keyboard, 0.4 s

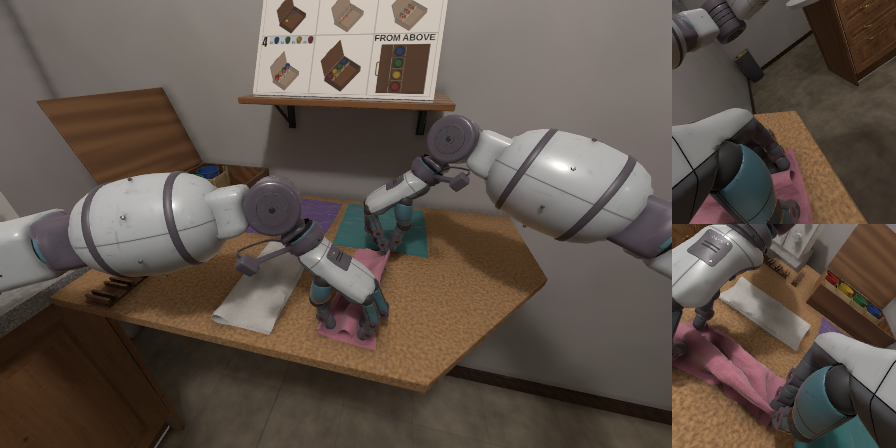R 113 353 491, 7 100 0, -97 7 23, 0, tips 21 46 154, 31 62 155, 6 61 155. L 17 407 317, 1 100 2, -97 1 24, 40, tips 21 -30 152, 29 -90 154, 6 -90 154. Base. Head 10 32. Camera 1327, 0 52 85, 100 0 0

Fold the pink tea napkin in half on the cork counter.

R> d7 f4
